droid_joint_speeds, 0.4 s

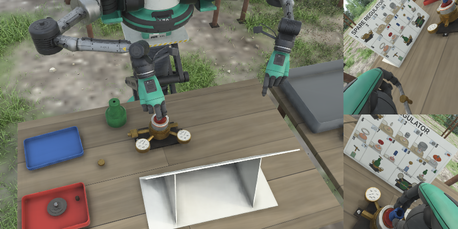R joints 98 54 -83 115 63 -74 67, 528 -126 146, -2 12 -99, 100 0 -2, 16, tips 14 30 125, 24 61 127, 6 61 125, -10 43 56, -22 42 51. L joints 74 78 -57 110 91 -63 -5, 504 288 142, -1 0 -100, -82 58 1, 43, tips 15 -8 125, 15 -85 125, 6 -45 63, -10 -43 56, -22 -42 51. Torso joints 226. Base. Camera 1217 -322 982, -61 21 -76, 29 96 4

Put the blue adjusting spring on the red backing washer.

[-0.04, 0.02, -0.02, 0.01, -0.05, 0.04, 0.01, 0.99, 0.000, 0.000, 0.000, 0.000, 0.000, 0.000, 0.000, 0.000, 0.000, 0.000, 0.000, 0.000, 0.000, 0.000, 0.000, 0.00, -0.01, 0.00, 0.00, -0.01, 0.00, 0.01, 0.71, 0.000, 0.000, 0.000, 0.000, 0.000, 0.000, 0.000, 0.000, 0.000, 0.000, 0.000, 0.000, 0.000, 0.000, 0.000, 0.000, 0.000, 0.000, 0.000]
